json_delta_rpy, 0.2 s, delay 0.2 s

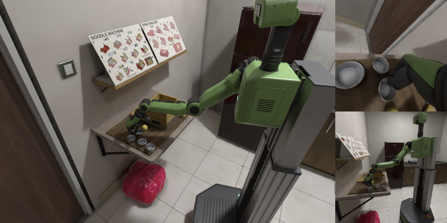R 694 -72 35, -2 -16 -99, 90 42 -9, 0, tips 15 42 123, 16 54 125, 6 44 70, -10 40 62. Base. Camera 249 751 828, 21 -79 -57, -97 -25 -1

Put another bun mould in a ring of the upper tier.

{"arm": {"position": {"x": 0.0, "y": 0.0, "z": 1.8}, "middle": {"middle_x": 0.0, "middle_y": 0.1, "middle_z": -1.4}, "ring": {"ring_x": 0.0, "ring_y": 0.5, "ring_z": -0.9}}}
